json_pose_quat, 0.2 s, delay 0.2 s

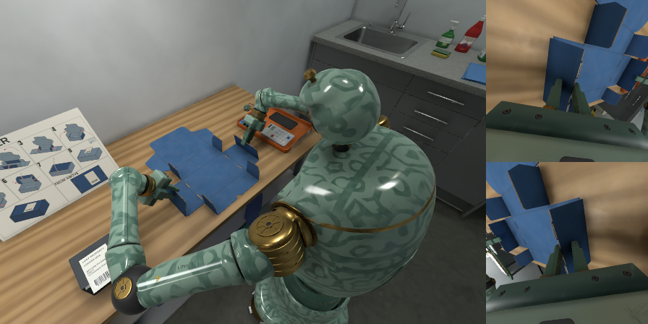R 524 -115 869, 1 56 -83, -1 -83 -56, 20. L 532 264 867, -1 -55 -84, -2 -84 55, 20. Base. Camera 30 428 1551, 46 -49 -74, -72 -69 1
{"right": {"position": [0.524, -0.115, 0.869], "rotation": [0.293, -0.956, 0.008, -0.003], "gripper": 0.020}, "left": {"position": [0.532, 0.264, 0.867], "rotation": [0.286, 0.958, -0.012, -0.002], "gripper": 0.020}, "base": [0.000, 0.000, 0.000]}

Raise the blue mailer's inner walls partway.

{"right": {"position": [0.523, -0.148, 0.861], "rotation": [0.199, -0.980, 0.008, -0.004], "gripper": 0.000}, "left": {"position": [0.532, 0.299, 0.858], "rotation": [0.192, 0.981, -0.013, -0.002], "gripper": 0.000}}
